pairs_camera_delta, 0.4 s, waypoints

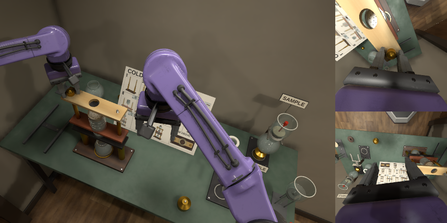R -28 51 620, -11 60 79, -99 -15 -2, 74. L -333 -70 834, -10 59 80, -89 31 -35, 36. Base. Camera 1729, 11 -60 -79

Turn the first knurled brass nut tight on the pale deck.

R: position x=+0 y=+0 z=+0 | L: position x=+0 y=-1 z=-1 rotation rx=+1.7 ry=-11.6 rz=-15.6 grip=-22 | base forward=+0 left=+0 turn_left=+0.0
